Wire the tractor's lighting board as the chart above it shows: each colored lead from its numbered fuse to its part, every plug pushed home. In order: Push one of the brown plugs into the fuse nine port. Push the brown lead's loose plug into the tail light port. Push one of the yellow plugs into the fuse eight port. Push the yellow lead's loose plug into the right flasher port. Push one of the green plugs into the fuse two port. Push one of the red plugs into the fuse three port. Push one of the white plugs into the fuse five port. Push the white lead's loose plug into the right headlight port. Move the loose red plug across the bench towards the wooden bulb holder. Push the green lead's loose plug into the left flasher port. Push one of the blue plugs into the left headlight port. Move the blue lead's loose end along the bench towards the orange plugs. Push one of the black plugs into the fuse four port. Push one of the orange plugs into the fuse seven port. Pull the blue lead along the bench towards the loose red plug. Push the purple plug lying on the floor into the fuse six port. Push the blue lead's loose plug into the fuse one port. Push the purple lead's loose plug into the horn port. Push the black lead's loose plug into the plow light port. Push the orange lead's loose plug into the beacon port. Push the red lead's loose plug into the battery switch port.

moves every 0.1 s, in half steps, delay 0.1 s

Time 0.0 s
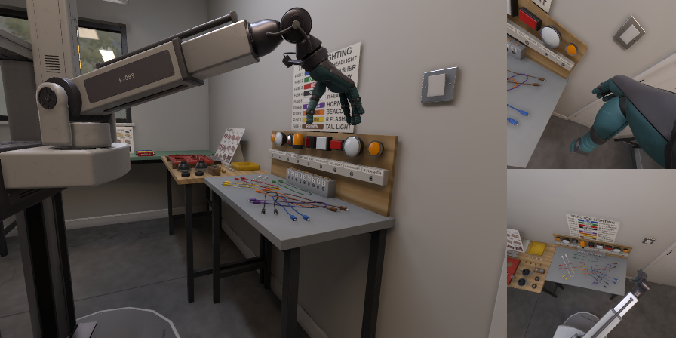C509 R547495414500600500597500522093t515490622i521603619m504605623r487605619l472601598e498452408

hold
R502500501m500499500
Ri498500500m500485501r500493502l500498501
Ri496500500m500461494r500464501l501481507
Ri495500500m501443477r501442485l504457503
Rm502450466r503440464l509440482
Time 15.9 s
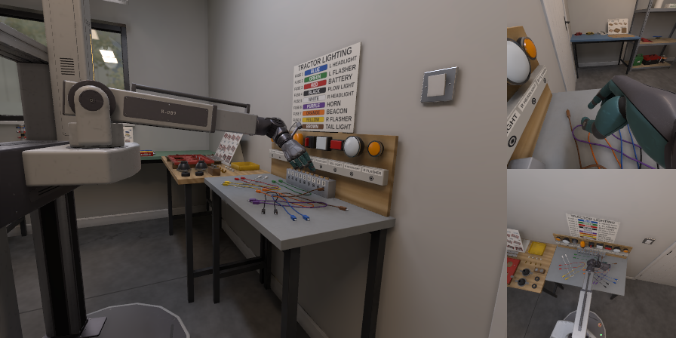C509 R554537484562578497499498400006t515530622i515565622m506536587r492531578l482532570e499499501

hold
hold
hold
hold
R513512495500506500500
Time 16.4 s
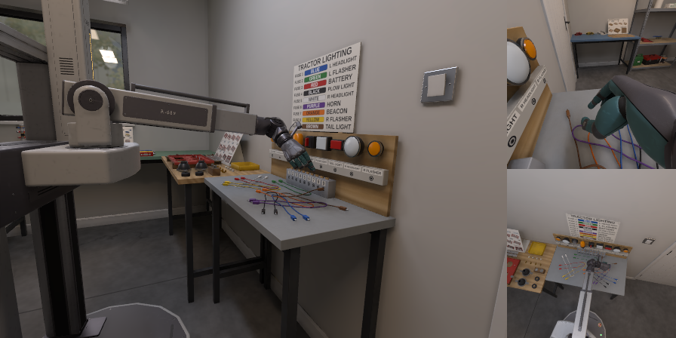C509 R554537484562578497499497400006t515530622i515565622m506536587r491531578l482532570e499499501

R528528488500514500500
R547544482499520502500
R559554478499524502500t500497500i500503500
R562564477499526502500
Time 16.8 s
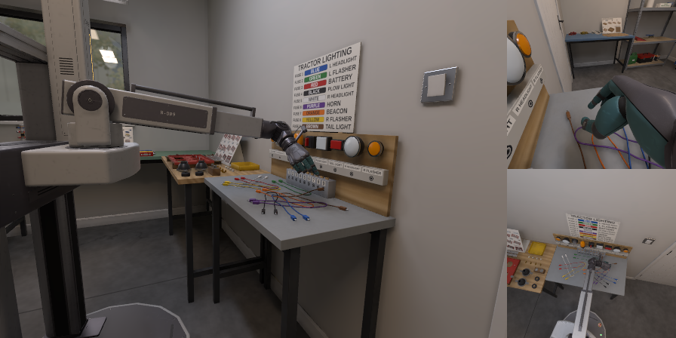C509 R561544481561578490488497401006t515530622i515565622m506536587r492531578l482532570e511506503

R556564478497524501500
R543562481497520501500
R528552488500514500500
R513540495502508501500
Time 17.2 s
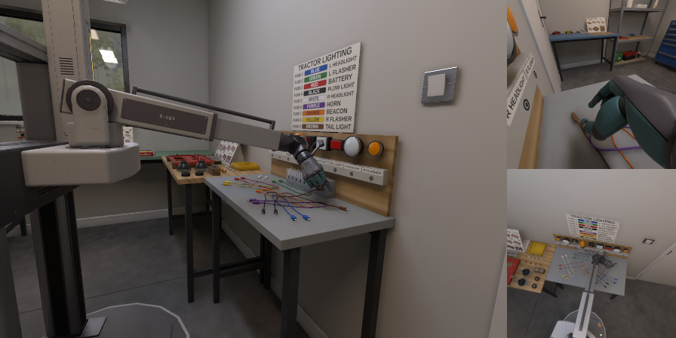C509 R571556477559578480473495404010t515527622i515568622m506536587r491531578l482532570e524516504

R507526497
R501514498
R499504497500500500500
hold
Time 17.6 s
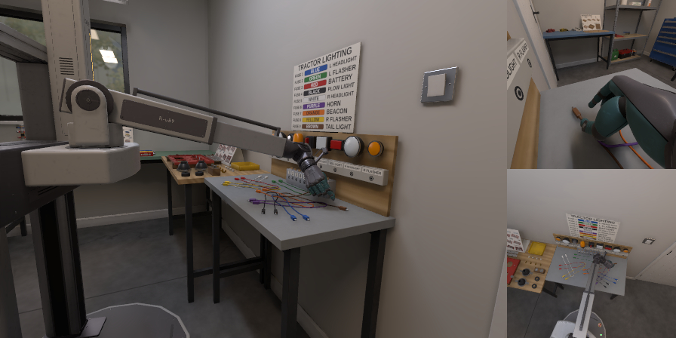C509 R572562477558579478469496405010t515527622i515568622m506536587r492531578l482532570e527521505

R501500498
R504502498
R516506487500498500500
R529510479500496500500
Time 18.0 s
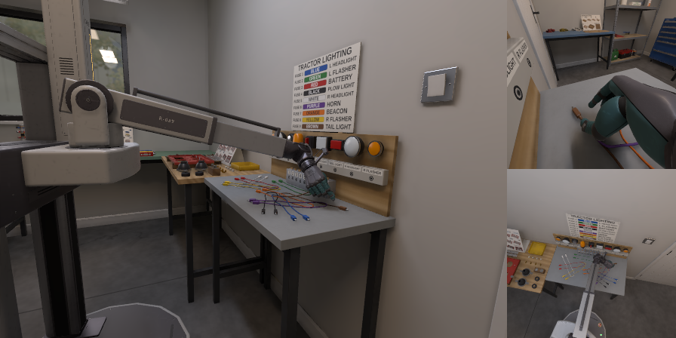C509 R573562476558578478470496405010t515527622i515568622m506536587r491531578l482532570e527521504

R533518477499494502500
R528526481t500502500i499504500
R517530485500498500500t500505500i499500500
R508528491t500505500i500501500
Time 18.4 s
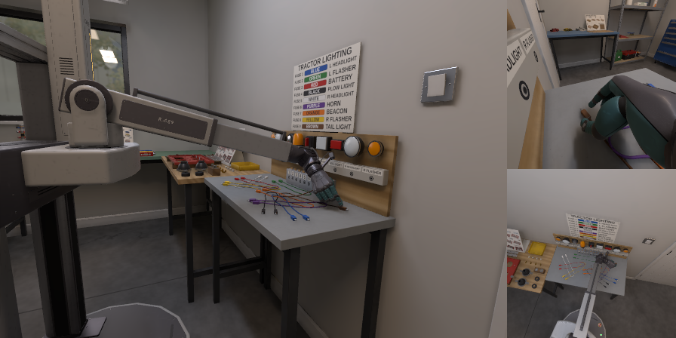C509 R579567472558579479472495404010t515528622i515570622m506536587r491531578l482532570e532525501

R502518497t500505500
R501508498t500504500i500500501
R501506498t499503500
Rt499503500i500498500
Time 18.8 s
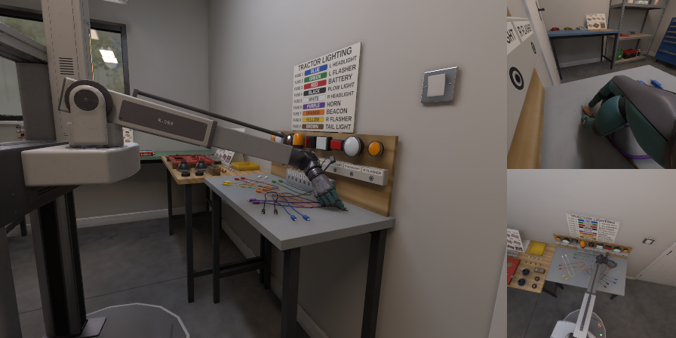C509 R580570472558578479473495404004t517534622i515570623m506536587r492531578l482532570e533528500

Rt498503500i500495499
Ri501494499
Rt497503500i500498500
Ri500501500
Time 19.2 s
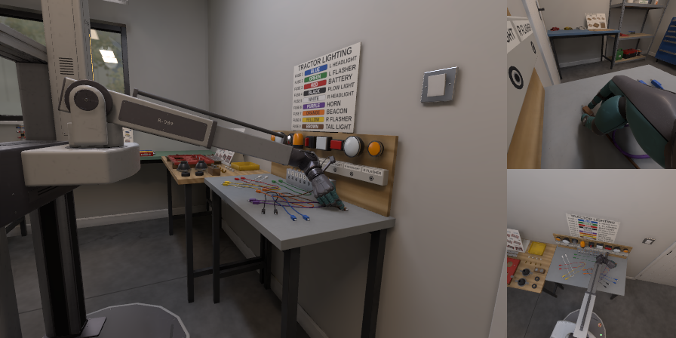C509 R580570472558578479473495404000t518535622i516565622m506536587r491531578l482532570e533528500

Rt498504500i500501500
Rt497503500i500497500
hold
Rt497500499i500501500
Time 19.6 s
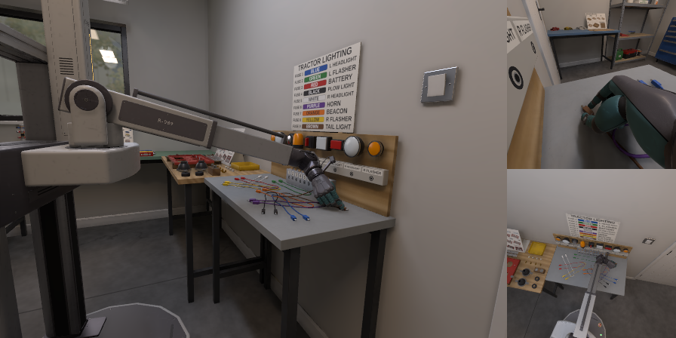C509 R580570472559578479473495404000t518537623i515565623m506536587r492531578l482532570e533528500

Rt498513494i501492498m500499498r500499498l500500499
Rt501525487i504477493m500498496r500499496l501499496
R501502498t503533481i506466486m500498496
R501500498m500498496r500499496l502499496
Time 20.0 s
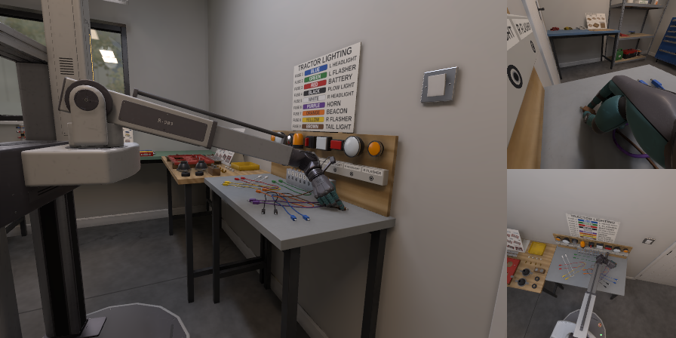C509 R580570472558579479473495404000t517542620i516563622m506535584r492531575l482531567e533528500

Rt503526486i505470488m500498496r500499496l502500496
Rt501518491i503479493m500498496r500499496l502500496
R493496495t500511496i502487497m500498496r500499496l501499496
R483490493500498500500m500499496r500499496l500499496
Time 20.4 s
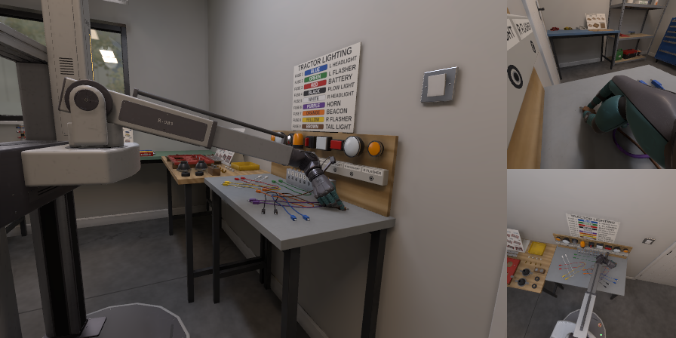C509 R580570471558579479473495404000t517542620i516563622m506534582r492530572l484531563e533528500

R467478492500494500500m501499496r500499496l500499496
R454464492500490500500t501514495i501484496m501499496r500499496
R449452503501482498500t502515495m500499496r500499496l500501498
R449446518503472499500i502486496m500499496r500500496
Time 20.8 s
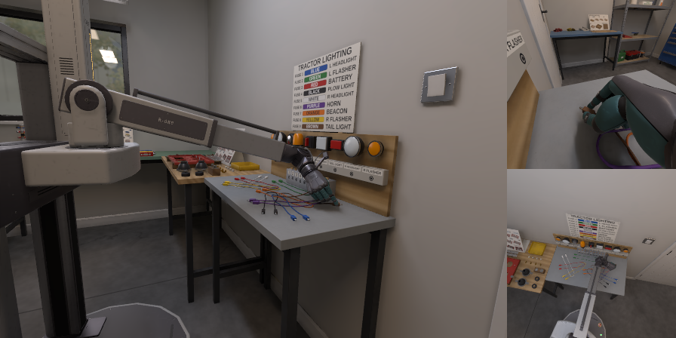C509 R570563471560578484480495402000t516540622i516562622m507533578r492528567l483530558e521522497

R457446534503468499500t502515494i502489497m500499496
R470452543503466499500t502514495i502490498m500499496
R482456551503466499500t502513494i502487497m500499496r500501498
R492458553503466499500t502518492i502481495m500500496
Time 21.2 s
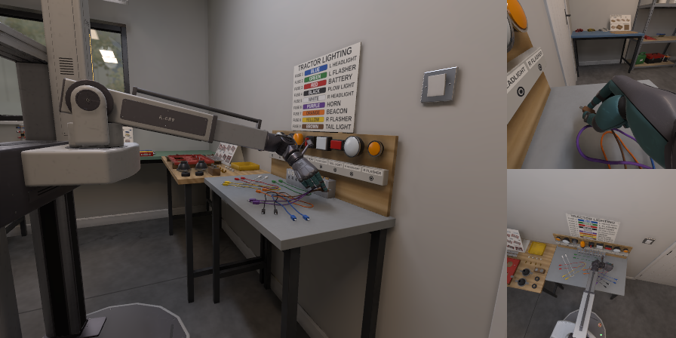C509 R564554478562578499502497400000t517542622i516564623m507532574r492528565l483531557e509514496

R500462556503466499500t500517493i502483496r500500498
R508464559501466498500t501519492i503482495m500500497
R520466558503468499500t501521490i503481494
R530470555503470499500i503480494
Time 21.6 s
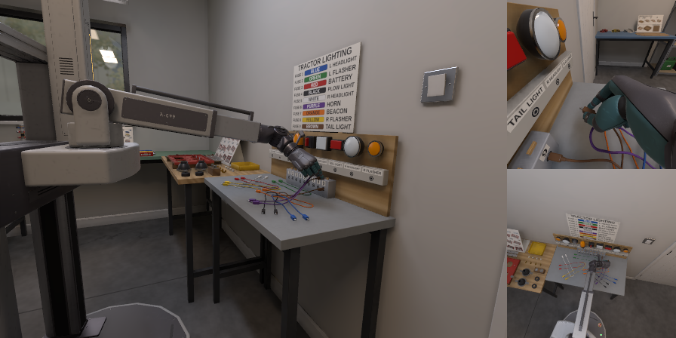C509 R564544493560578517529498404000t515542622i516563622m507533571r492529564l483531556e502505499

R537478545503476499500t503522489i504478493
R540486533503482499500t504526487i505473491m500500499
R534494521t504527486i505472490
R524498512501496498500
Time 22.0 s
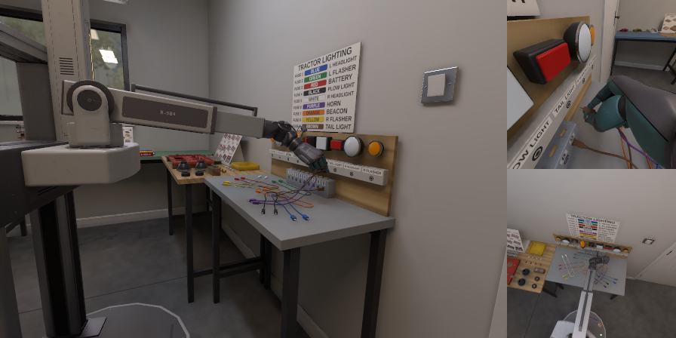C509 R571541501557578525541500409000t515542622i516563622m507533570r492529564l483531556e506502501

R512500504t504523488i504476492
Rt502515494i502485497r500500498l501500500
R501500498t502510496i501490498
hold
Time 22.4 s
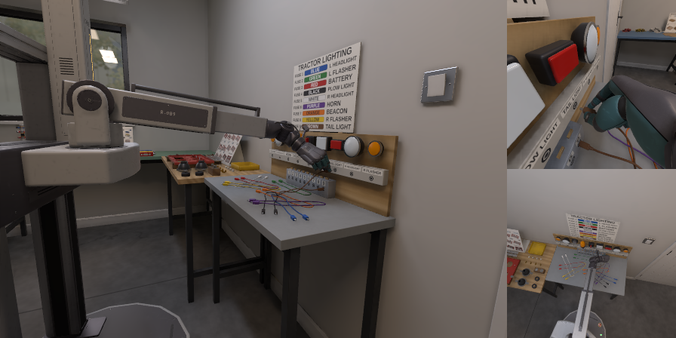C509 R573541502557578526542500409000t514541622i516563622m506533570r492528564l483531556e508502502

Ri501491498
Rl500500501
R508504496
R516508491
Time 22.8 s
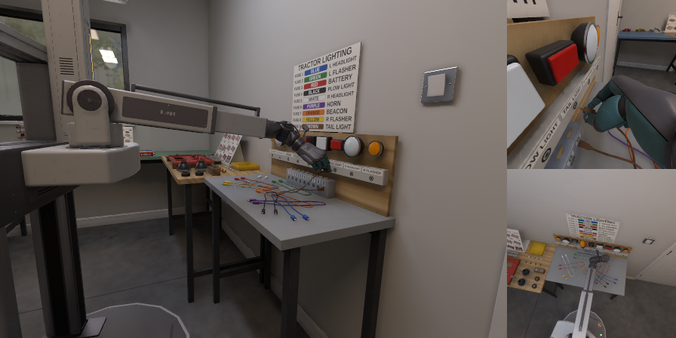C509 R573541502558578526542500409000t515541622i515564622m507533570r493528564l483531556e508502502

R515508493t502512496i502489498
Rt502512495i502488497
hold
hold
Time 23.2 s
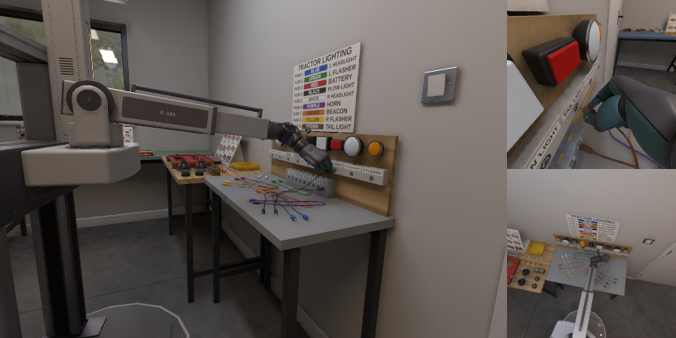C509 R575542502557578526542500409000t515542622i516564622m506533570r493528564l483531556e511503502

Rt503514494i502486496
Rt503515493i502484496
R503500499t503516493i502483496
R506500499
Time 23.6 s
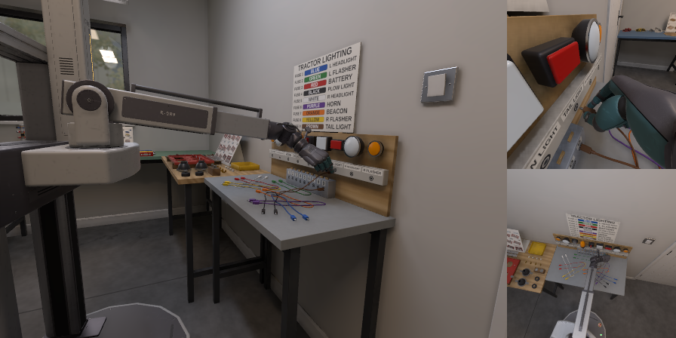C509 R575542502558578526542500409000t515542622i516564622m507533570r493528564l483531556e511503502

R509500501i503482495
R510500502i502485496
R509500501t502514494i502487497
R509500501i502486497
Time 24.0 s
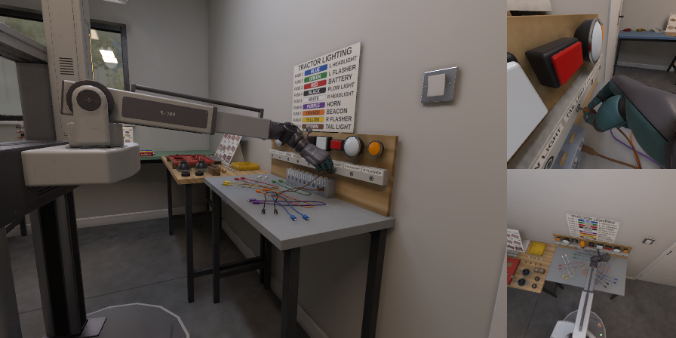C509 R577542502557578526541500409000t514542622i515564622m506533570r493528564l483531556e512503502

Rt504519492i503480495
R506502502t505521490i503478493
Rt506522489i504477493
Rt506523489
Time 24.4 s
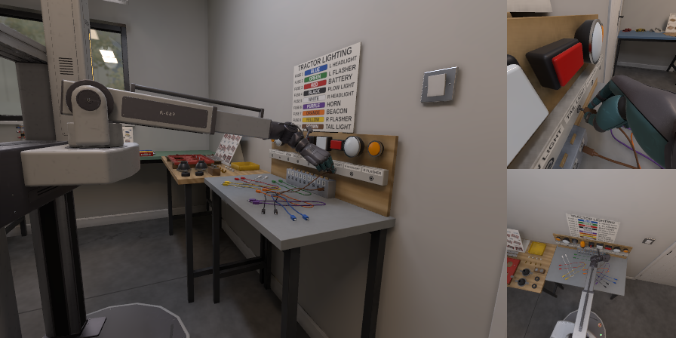C509 R577542502558578526541500409000t513542622i515563622m506533570r493528564l483531556e512503502

Rt506524488i504475492
Rt506523489i503476492
R500502500
R497502498t507521490i504477493
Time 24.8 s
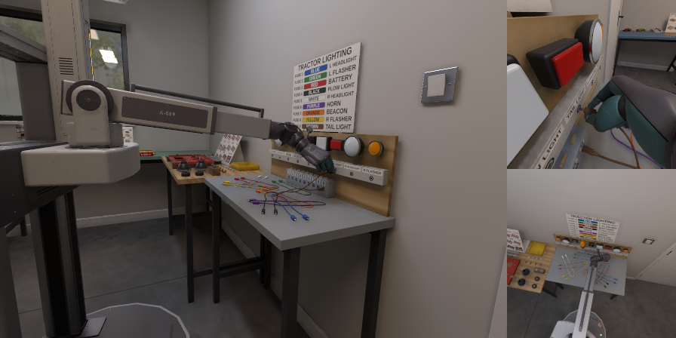C509 R577542502558578526541500409000t513543622i515564622m506533570r493528564l483531556e512503502

R497502498
R497502498t504517493i503483496
R498500499t502511496i501490498
R503500499
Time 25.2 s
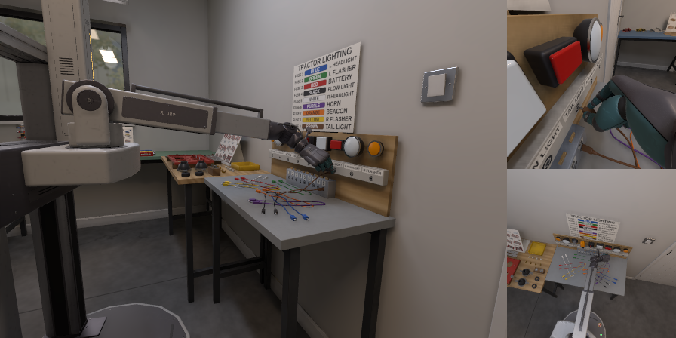C509 R576543502558578526542500409000t516541622i516563622m507533570r493528564l483531556e511503502

R507500500i501491498
R509500501t502511495i501492498
R509500504t502512495
R509500504t503513495i502488498
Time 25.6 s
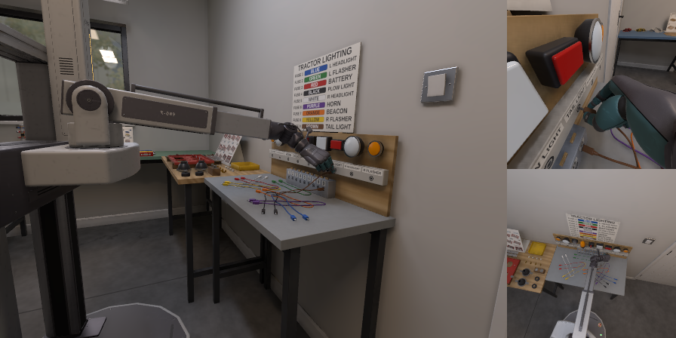C509 R577542502558578526541500409000t516542622i515564622m507533570r493528564l483531556e512503502

Rt503517493i503481495m501500500r499501500l501500501
Rt504525487i505471490m500500501l501500502
R504502501t505528484i506468488
Rt505528484m500499500r500500499l500500501
